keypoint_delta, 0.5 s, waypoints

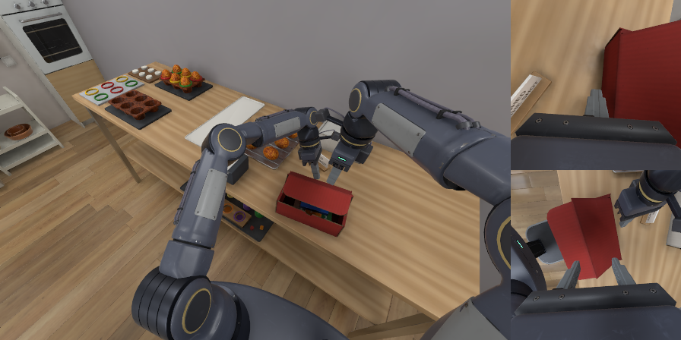R 219 432 376, -1 100 7, 58 -5 82, 60. L 227 604 505, 30 88 -36, -41 -22 -88, 0. Base. Camera 1527, 0 75 66, 100 0 0

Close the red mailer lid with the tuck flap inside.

R467503512524503498498495513 L499500500499499496503501504 B500500500
